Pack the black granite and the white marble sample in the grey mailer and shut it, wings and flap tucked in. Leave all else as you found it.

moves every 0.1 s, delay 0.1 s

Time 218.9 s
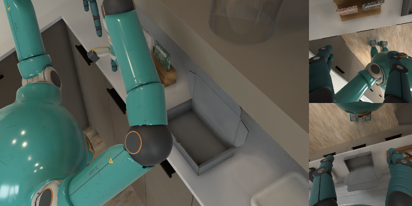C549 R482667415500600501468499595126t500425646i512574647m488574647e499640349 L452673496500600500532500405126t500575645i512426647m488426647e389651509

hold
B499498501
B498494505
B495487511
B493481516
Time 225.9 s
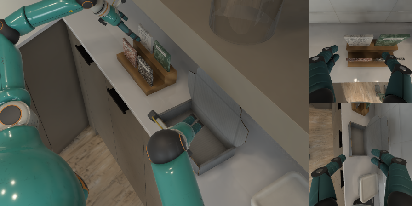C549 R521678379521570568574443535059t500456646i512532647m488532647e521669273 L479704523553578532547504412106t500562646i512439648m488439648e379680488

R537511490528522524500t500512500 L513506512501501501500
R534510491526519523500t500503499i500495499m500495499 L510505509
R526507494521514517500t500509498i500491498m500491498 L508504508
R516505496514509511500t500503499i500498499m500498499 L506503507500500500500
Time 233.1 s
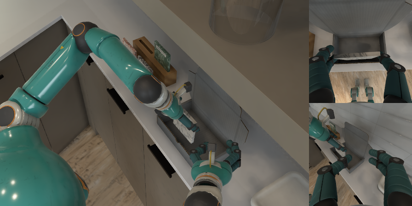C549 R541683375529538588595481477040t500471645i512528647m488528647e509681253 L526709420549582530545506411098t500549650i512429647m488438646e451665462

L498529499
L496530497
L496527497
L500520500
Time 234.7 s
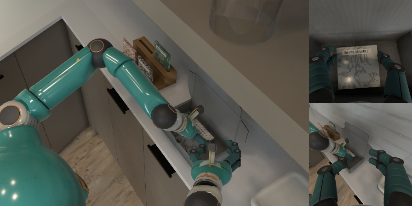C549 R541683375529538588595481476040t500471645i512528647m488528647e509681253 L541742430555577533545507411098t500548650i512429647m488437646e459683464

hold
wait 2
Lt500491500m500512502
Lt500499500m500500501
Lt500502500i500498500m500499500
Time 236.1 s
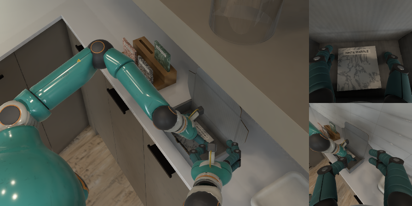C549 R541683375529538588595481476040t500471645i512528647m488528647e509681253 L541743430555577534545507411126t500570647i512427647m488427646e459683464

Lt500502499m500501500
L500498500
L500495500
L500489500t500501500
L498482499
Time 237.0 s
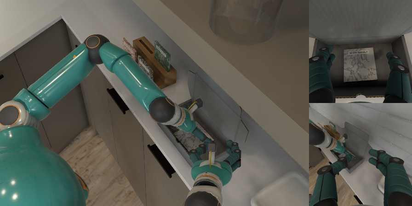C549 R541683375529538588595481477040t500471645i512528647m488528647e509681253 L538732429555577533545507411126t500573646i512428647m488428646e456678465

L471474526501500499500e466484522
L469479536
L469483542
L469485543500500500500
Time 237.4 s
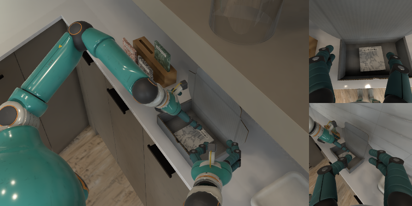C549 R541683375529538588595481477040t500471645i512528647m488528647e509681253 L526720439556576534545507411126t500573646i512428647m488428646e442671474

L469484543501500499500
L469483543e449499519
L468487543e449501515
L469491543e449504512
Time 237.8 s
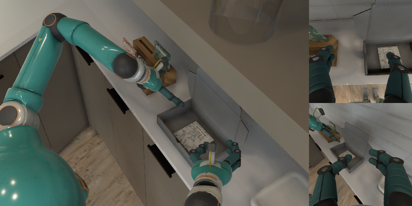C549 R541683375529538588595481477040t500471645i512528647m488528647e509681253 L513713458557575534545507411126t500573646i512428647m488428646e421672484

L469499543499499501500
L469505544499499502500
L469510543499500503500
L470513541498500503500
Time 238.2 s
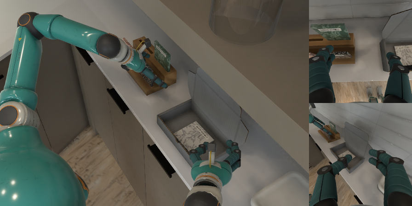C549 R541683375529538588595481477040t500471645i512528647m488528647e509681253 L499712476556576534545506411126t500573646i512428647m488428646e399675489

L475511534498499502500
L483508524499499502500
L491504513
L496502505
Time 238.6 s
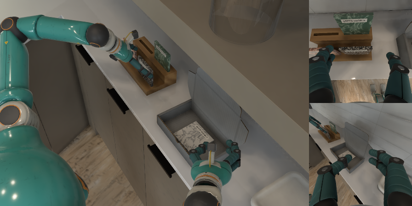C549 R541683375529538588595481477040t500471645i512528647m488528647e509681253 L488717491553578532546506411126t500573646i512428647m488428646e385679489

hold
hold
hold
L501502501t500495500i500505500m500506500
L502503501
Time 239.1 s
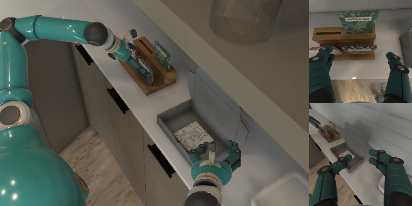C549 R541683375529538588595481476040t500471645i512528647m488528647e509681253 L487717492552579532546506411126t500573646i512428647m488428646e384680489

L503505502t500495500i500504500m500505500
L504506503t500497500i500504500m500504500
L505509504t500497500i500504500
L507511505t500497500
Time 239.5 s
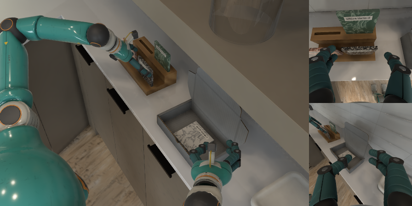C549 R541683375529538588595481477040t500471645i512528647m488528647e509681253 L489719493552579532546506411116t500567646i512434647m488435647e385680489

L508513506t500499500i500501500m500502500
L508512506t500494501i500504501m500506501
L506510505t500499500i500501500m500501500
L504507504i500499499m500498500
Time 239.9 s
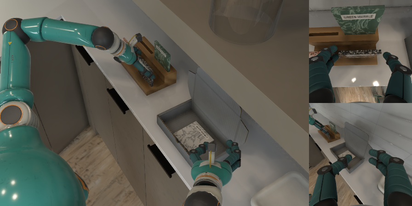C549 R541683375529538588595481476040t500471645i512528647m488528647e509681253 L492724495552579532546506411109t500564646i512438647m488439647e387681490

L502504503t500502499i500498499
hold
hold
hold
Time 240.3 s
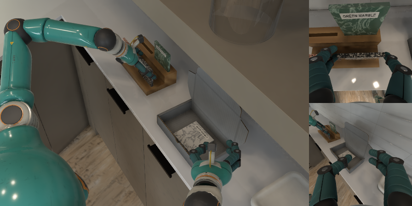C549 R541683375529538588595481477040t500471645i512528647m488528647e509681253 L493726497552579532546506411110t500564646i512437647m488437647e388682490

Lt500493500i500496501m500507500
Lt500479503m500518502
Lt500479503i500496500m500518502
Lt500477502i500496500m500518501
Lt500477501
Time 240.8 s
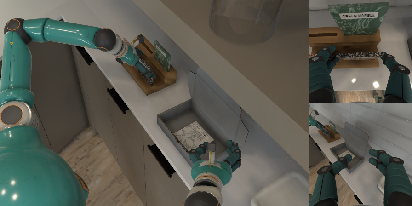C549 R541683374529538588595481476040t500471645i512528647m488528647e509681253 L493726496553579532546506411100t500555647i512433647m488443647e388682490

L499500501t500477501
hold
Lt500477501
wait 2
L499496503
L499491502
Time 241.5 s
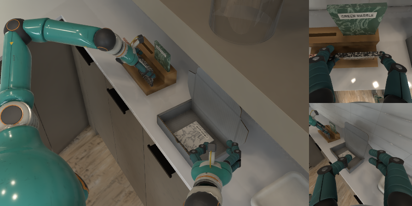C549 R541683374529538588595481476040t500471645i512528647m488528647e509681253 L493726496553579531545505411100t500552649i512430647m488442647e388682490

L499482501e501493498
L499474496e502492498
L501470485502500500500e507491498
L504471472e511489498
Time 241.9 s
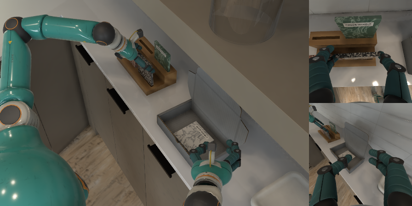C549 R541683375529538588595481477040t500471645i512528647m488528647e509681253 L493718495553579532546506411099t500550650i512430647m488439647e388680489

L507471460501500499500
L508474452501500498500
L513481449
L519489449
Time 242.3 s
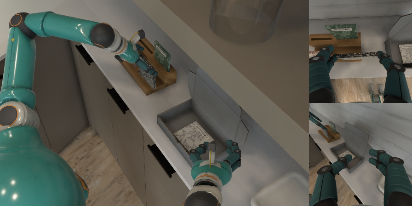C549 R541683375529538588595481477040t500471645i512528647m488528647e509681253 L496707477554577533546506411098t500549650i512430647m488438647e395675488

L525496450499501501500e547485490
L528500450499500502500e550484486
L529503450498500503500e552485481
L529503450
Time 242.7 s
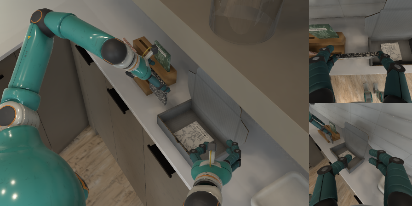C549 R541683375529538588595481476040t500471645i512528647m488528647e509681253 L507706456553578533546507411098t500549650i512430647m488439647e415668484

L529503450499500502500
L529502450499500502500
L528502451498501502500e544492467
L526502455
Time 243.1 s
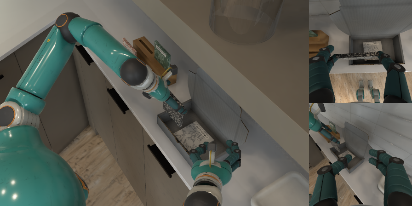C549 R541683375529538588595481476040t500471645i512528647m488528647e509681253 L519707434550581531545506411098t500549650i512430647m488439647e437664473

L520501465499500501500
L513501477
L506500489
hold
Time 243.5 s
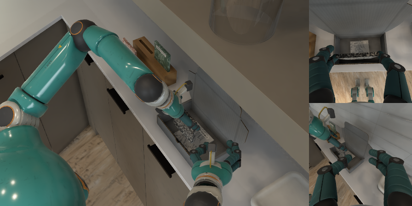C549 R542683375529538588595481476040t500471645i512528647m488528647e509681253 L527708421549582530545506411098t500549650i512430647m488439647e450663461

hold
hold
hold
L499506501
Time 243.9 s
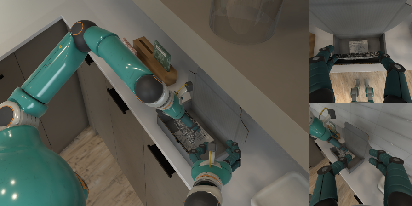C549 R541683375529538588595481477040t500471645i512528647m488528647e509681253 L527708421549582530545506411098t500549650i512430647m488439647e451663461

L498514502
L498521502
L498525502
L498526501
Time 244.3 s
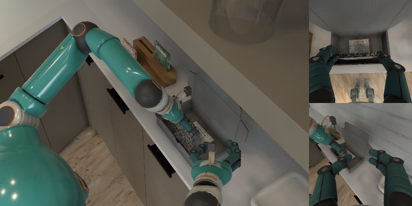C549 R541683375529538588595481477040t500471645i512528647m488528647e509681253 L526715422549582530545506411098t500549650i512430647m488439647e451665462

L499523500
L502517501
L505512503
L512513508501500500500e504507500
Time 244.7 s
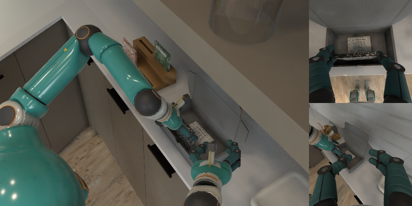C549 R541683375529538588595481476040t500471645i512528647m488528647e509681253 L527723422550581530545506411098t500548650i512430647m488437646e452669464

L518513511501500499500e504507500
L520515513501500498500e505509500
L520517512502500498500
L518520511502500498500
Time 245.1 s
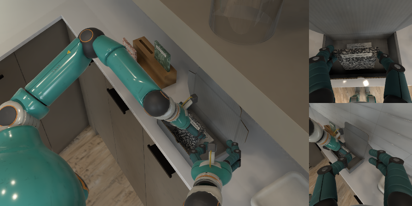C549 R541683375529538588595481477040t500471645i512528647m488528647e509681253 L534727427552579532545506411098t500548650i512430647m488437646e454672464

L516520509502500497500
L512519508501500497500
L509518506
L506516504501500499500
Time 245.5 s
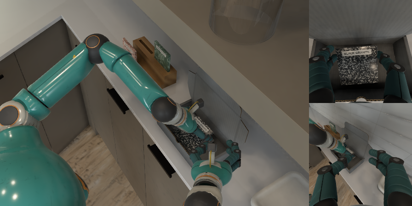C549 R541683375529538588595481476040t500471645i512528647m488528647e509681253 L540736431554577533545506411098t500548650i512430647m488437646e457678464

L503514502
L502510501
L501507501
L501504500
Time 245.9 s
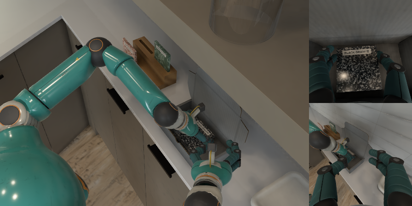C549 R541683375529538588595481477040t500471645i512528647m488528647e509681253 L542741432555577534545507411098t500548650i512430647m488437646e458681464

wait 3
Rt500502500i500499500m500499500 Lt500491500m500512502
Rt500506499i500496499m500496499 Lt500499500m500500501
Rt500502500i500499500m500499500 Lt500502500i500498500m500499500
Rt500505499i500496499m500496499 Lt500503500m500498500
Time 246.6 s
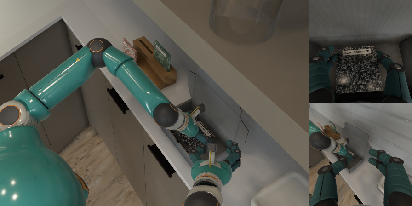C549 R541683375529538588595481477037t500473645i512527646m488527646e509681253 L542742431555577533545506411099t500548650i512430647m488436646e458682464

Rt500498501i500500501m500500501 Lt500504501i500498500m500497500
Lt500513500m500493500
Lt500516498i500499500
Rt500499500 Lt500515496
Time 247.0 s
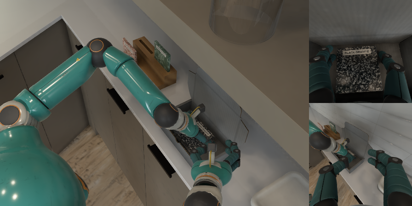C549 R541683375529538588595481476035t500473646i512526647m488526647e509681253 L542742432555577534545507411113t500558650i512427647m488430646e458682464

Lt500510497i500501500m500500501
Lt500507498i500502500
Lt500504498
hold
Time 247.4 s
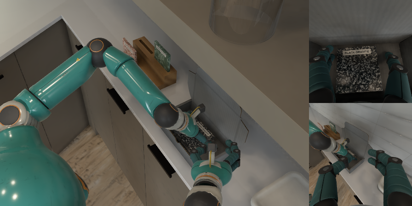C549 R541683375529538588595481476036t500473646i512526647m488526647e509681253 L542742432555577534545507411126t500571647i512428647m488428647e458682464

R500500502499500499500 L500498500t500501499
R500501505497501497500 L500495500
R500501509495501493500 L498488500
R500502514492501489500 L496481499
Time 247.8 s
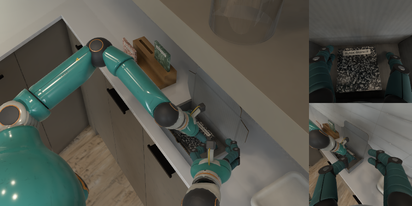C549 R542684376531539586594477476036t500473646i512526647m488526647e510681255 L542740431555576534545507411126t500572646i512428647m488428647e458681464

R500502518489501487500 L490473499
R500501519488502486500 L482468499499501499500e484479506
R500501520488502485500e520487529 L474468507499502498500
R499501520488502485500e518485532 L470471520498503496500
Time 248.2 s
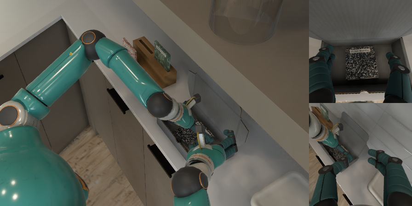C549 R542684383541546579587456480036t500473646i512526647m488526647e518678264 L536728431556576533545506411126t500573646i512428647m488428647e454675465

R499502521488502485500 L469476535498504494500
R500503521488502485500 L470480545497505492500
R500503524488502485500 L473483548496507490500
R500503528488502484500 L476484546495510486500
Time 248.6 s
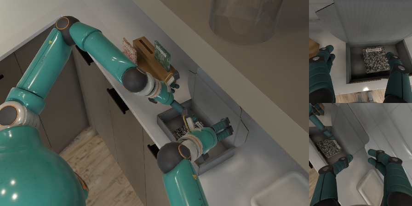C549 R542685392553548569575435488036t500473646i512526647m488526647e526672278 L524718447566571526539498408126t500573646i512428647m488428647e433672479

R500504535487502484500 L480487541493512483500
R500505542487502484500e508484562 L485489537492514480500
R501506546487502484500e503486566 L489492530493513481500
R501506547487502484500e498489566 L492494521495510485500
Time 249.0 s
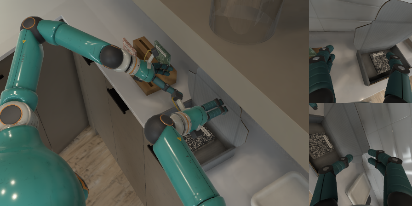C549 R543687408566547558557418500036t500473646i512526647m488526647e531666301 L516713463585553506519481404126t500573646i512428647m488428647e402680490

R501507546488502484500e493491563 L496497511497506491500
R501506544489502485500e488493559
R501506537490502487500 L501500501
R501504526493501491500
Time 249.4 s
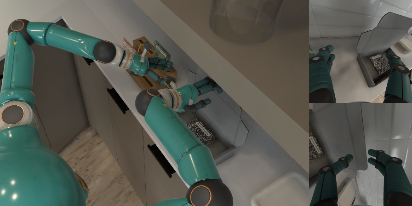C549 R544690427578540548538409515036t500473646i512526647m488526647e529662328 L515711467590544497509475403126t500573646i512428647m488428647e391683491

R500502515496500495500
hold
R500500501
hold
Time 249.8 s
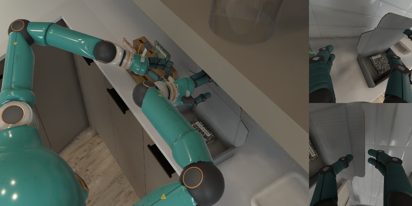C549 R544690433581538545532407520036t500473646i512526647m488526647e526662338 L515711467590544497509475403126t500573646i512428647m488428647e391683491

hold
hold
R507503503t500498500i500502500m500502500 Lt500492500i500508500m500508500
R513506507 Lt500488500i500511500m500511500
R513511508500500499500 L500500500t500489499i500511499m500511499
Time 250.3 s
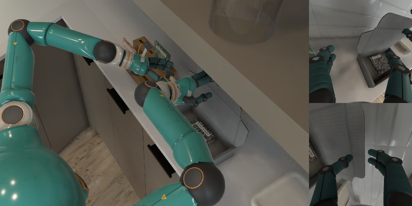C549 R546691433581538545532407520037t500472646i512526647m488526647e526663338 L515711467590544497509475403118t500568646i512433647m488433647e391683491

R509514507501500498500 Lt500492499i500510499m500510499
R505515504502501497500 Lt500495500i500511500m500511500
R502514502503501494500e501506506 Lt500495500i500512500m500512500
R502512501505503489500e499507511 Lt500495500i500512500m500512500
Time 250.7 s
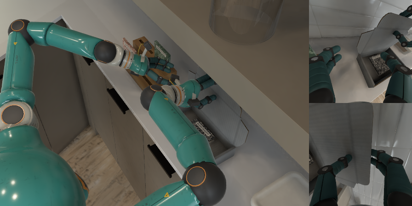C549 R549697436582534545529406518040t500471646i512528647m488528647e527667341 L515711467590544497509475403094t500558645i512447647m488447647e391683491

R503510502508505485500e498510517 Lt500493500i500512500m500512500
R504511503509506484500m500498499e498514520 Lt500492500i500512500m500512500
R505512503509506484500i500497499m500495499e497516522 Lt500491500i500512500m500512500
R504513503509505484500t500496501i500495498m500494498e497517521 Lt500491500i500512500m500512500
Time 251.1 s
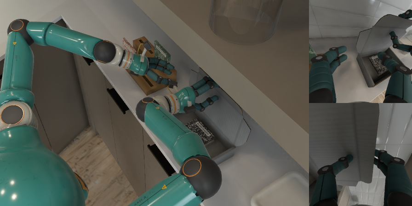C549 R550699437590511542510401506041t500474644i512532648m488533648e527670347 L515711467590543497509475403072t500550646i512461647m488461647e391683491

R502513501509504485500t500494502m500492498e497517519 Lt500491500i500512500m500512500
R499514499507502487500t500492502i500494498m500491497 Lt500491500i500511500m500511500
R498516499505501490500t500491503i500494499m500490497 Lt500488500i500505500m500505500
R497518498t500490503i500494499 L501500501t500488500i500504500m500504500
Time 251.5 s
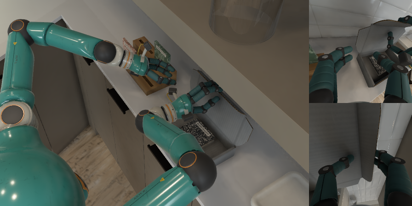C549 R550702436592488538490401494039t500475644i512530646m488532647e526676354 L515711467590544497509475403047t500539646i512474647m488474647e391683491

R496520498500500499500t500490502i500494499m500490497 L502501502t500488500
R496521498498500502500m500489498 L503501502499501500500t500498499i500504499m500504499
R497522498497500504500t500499500i500496499m500495499 L503500502t500492498i500509498m500509498
R498519498497500505500t500509498e500504502 L502500502t500498500i500501500m500501500
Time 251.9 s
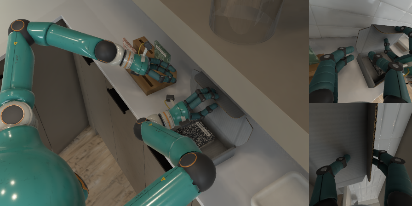C549 R548708435592487538489401493048t500466646i512531646m488531646e526681356 L516711467590543496508475404033t500528645i512478646m488478646e391683491

R498513499497500505500t500516497i500491499m500493499 L502500502t500491498i500504499m500504499
R497502498497500505500t500519494i500485497m500487497 L502501502t500499501i500496501m500496501
R495493496496500506500i500484497 L503501502i500496501m500496501
R490484491496499509500t500491502i500496500m500497501 L504500503
